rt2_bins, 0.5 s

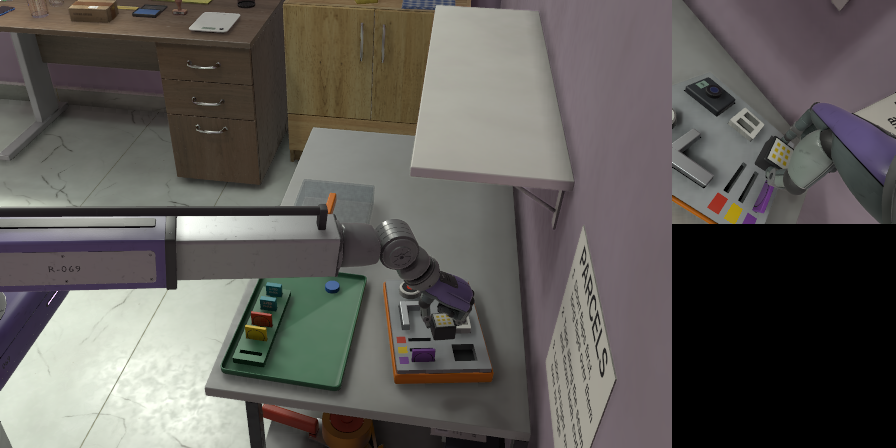R 827 264 107, -1 0 -100, 97 24 -1, 18, tips 15 17 122, 15 67 123, 7 32 70, -8 29 64, -17 31 56. Base. Camera 752 -658 997, -12 80 -59, 99 15 0

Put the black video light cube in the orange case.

0 157 124 101 128 128 116 247 128 128 128 128 128 128 128 128 128 128 128 128 128 128 128 128 128 128
